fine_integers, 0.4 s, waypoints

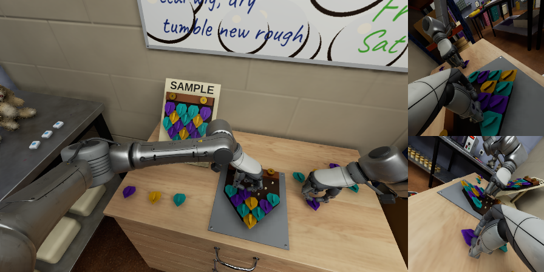R 505 -325 19, -5 6 -100, 16 99 5, 0, tips 18 40 122, 19 61 124, 7 47 80, -11 43 71. L 514 -98 35, -8 3 -100, 9 100 3, 0, tips 18 -40 121, 19 -62 122, 7 -49 68, -11 -47 60. Base. Camera 138 5 636, 72 7 -69, 9 -100 0
50528,-32481,1891,-2436,-30770,-842,0,1787,3970,12223,1933,6129,12384,660,4688,8023,-1057,4333,7131,51357,-9814,3520,-1350,-30578,-471,0,1795,-3969,12143,1942,-6164,12215,696,-4858,6761,-1071,-4669,6049,0,0,0

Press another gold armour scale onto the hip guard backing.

50473,-32487,2282,-2426,-30778,-811,0,1973,5979,11317,2243,4244,11294,660,4691,7627,-1057,4333,6831,50886,-6387,7334,-825,-30608,-330,423,1684,-3603,12144,1846,-6526,12305,696,-4758,7361,-1070,-4551,6665,5,-3,1
